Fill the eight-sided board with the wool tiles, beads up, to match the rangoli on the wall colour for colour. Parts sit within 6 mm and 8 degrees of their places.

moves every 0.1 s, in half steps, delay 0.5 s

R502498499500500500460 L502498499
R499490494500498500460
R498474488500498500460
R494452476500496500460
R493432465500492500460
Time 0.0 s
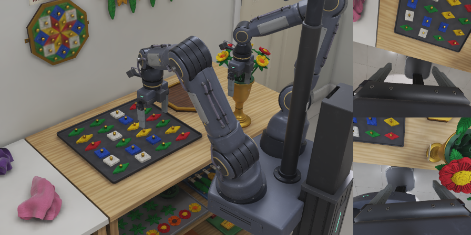C533 R562733648500600500561500579110e628639628 L482731594500600500561500579110e511640528

R489420458500490500460
R489414458500492500461 L501500497
R489416458500492500500
R490416457500492500500
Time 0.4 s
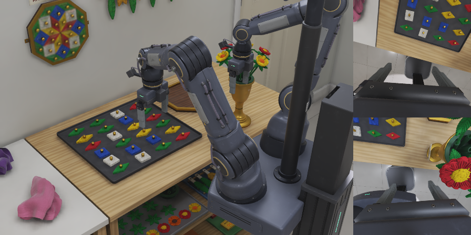C533 R561726645500600500559500581070e631639627 L482731594500600500561500579110e511640528

R490416456500490500500
R489416458500490500500
R489428463500492500500
R494448472
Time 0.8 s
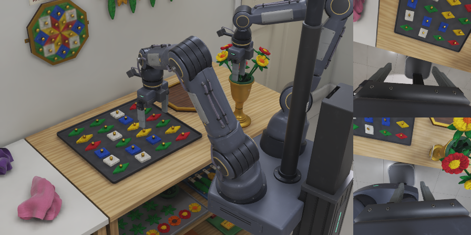C533 R558709637500600500554500584031e635640626 L482731594500600500561500579110e510640528

R499472485499498498500 L502498499
R501488493
R501498497
hold
